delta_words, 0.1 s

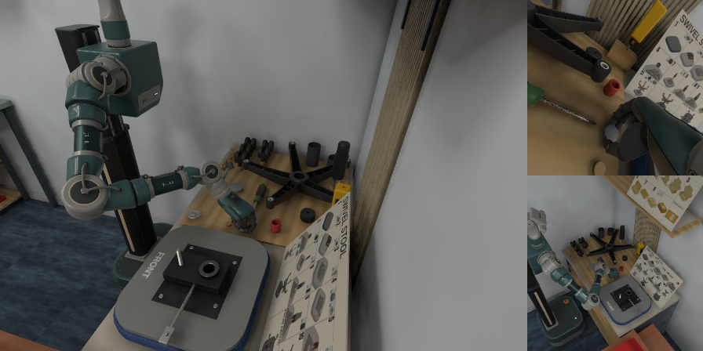R -52 689 693, 4 100 -1, 91 -4 -42, 26, tips 15 25 125, 24 66 125, 6 66 125, -10 40 63, -21 40 56. Base. Camera 1429, 1 57 82, 100 -2 0

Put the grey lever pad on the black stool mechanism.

R right 0 close 15t500509498i499494499m500494498r500500496l500500498 B500500500
